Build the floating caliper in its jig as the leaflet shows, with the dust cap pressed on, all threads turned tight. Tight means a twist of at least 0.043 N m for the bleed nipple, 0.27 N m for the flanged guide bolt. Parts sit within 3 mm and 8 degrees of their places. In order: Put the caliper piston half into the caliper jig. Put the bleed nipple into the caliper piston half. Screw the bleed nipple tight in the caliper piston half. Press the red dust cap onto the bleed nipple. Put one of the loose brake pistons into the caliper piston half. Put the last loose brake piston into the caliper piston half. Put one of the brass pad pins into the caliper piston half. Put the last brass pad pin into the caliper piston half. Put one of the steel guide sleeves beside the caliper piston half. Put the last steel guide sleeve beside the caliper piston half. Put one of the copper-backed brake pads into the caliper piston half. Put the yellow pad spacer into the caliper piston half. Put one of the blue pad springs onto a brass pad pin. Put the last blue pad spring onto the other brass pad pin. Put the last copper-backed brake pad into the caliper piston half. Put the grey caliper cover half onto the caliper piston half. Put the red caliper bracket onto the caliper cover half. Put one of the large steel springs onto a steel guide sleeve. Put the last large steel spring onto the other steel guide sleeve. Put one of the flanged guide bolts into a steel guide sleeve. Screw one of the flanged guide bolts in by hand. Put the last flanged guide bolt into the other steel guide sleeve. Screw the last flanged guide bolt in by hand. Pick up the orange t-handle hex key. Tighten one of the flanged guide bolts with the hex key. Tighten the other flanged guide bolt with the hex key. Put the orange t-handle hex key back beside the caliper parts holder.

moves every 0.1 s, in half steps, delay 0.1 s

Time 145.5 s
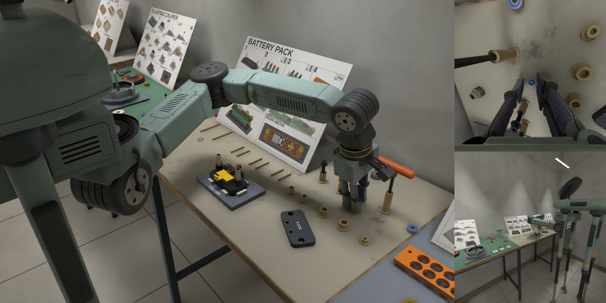C531 R566638418518597514421523442024e484584466

R500500500500500500483
hold
hold
hold
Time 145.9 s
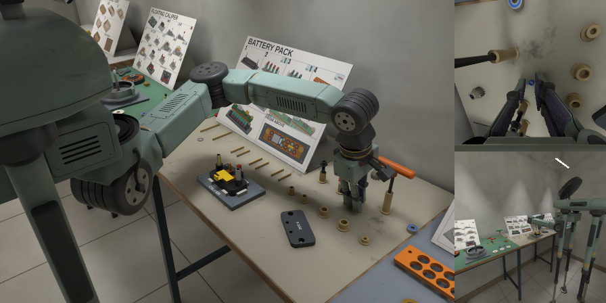C531 R566638418518597514421523442014e484584466

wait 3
R500502500
hold
hold
R500502500500500500520
hold
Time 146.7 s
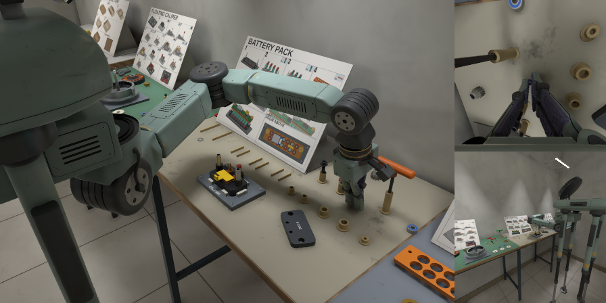C531 R566638418518597514421523442004e484583466

hold
hold
hold
hold
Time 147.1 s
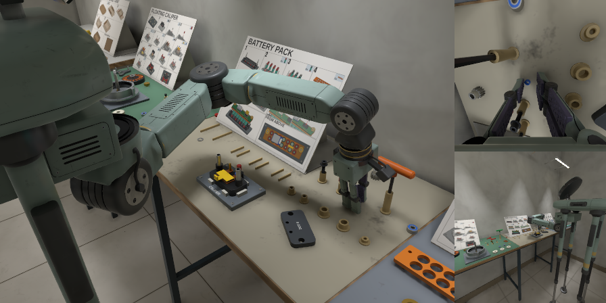C531 R566638418518597514421523442024e484583466

R500492500
R500476500
R500466500
R500466500
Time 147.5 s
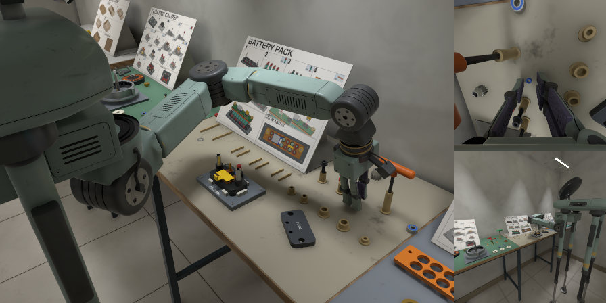C531 R566635418518597514421523442024e484582466

R500478500
R500490500
hold
hold
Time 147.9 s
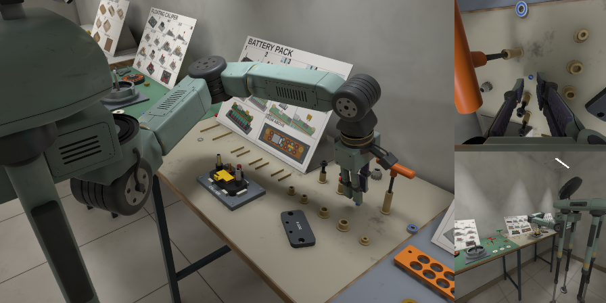C531 R566631418518597514421523442024e484580466

R508516505
R510532508
R509536506
R504530502
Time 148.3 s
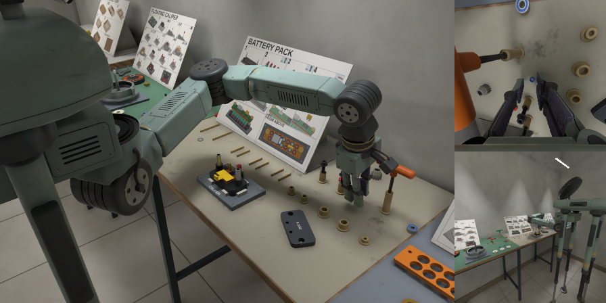C531 R567635419518597514421522442024e485582466

R500516500
hold
hold
R500500500500500500484
hold
